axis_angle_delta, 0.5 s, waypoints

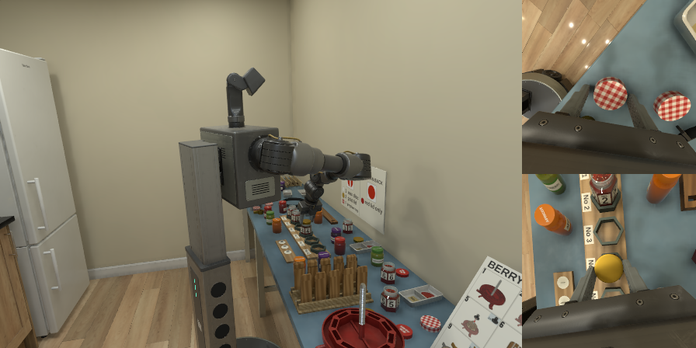R 446 92 100, 9 42 -90, 98 -20 1, 48. L 440 634 17, 0 0 -100, 98 19 0, 68. Base. Camera -448 -1095 692, 46 86 -22, 87 -49 -5

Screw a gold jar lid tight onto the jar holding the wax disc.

right position: -0.2 0.3 -0.2; rotation: 0.00 0.01 -1.00 57.3; gripper: 3.6
left position: 0.1 0.1 0.0
base: 0.0 0.0 0.0
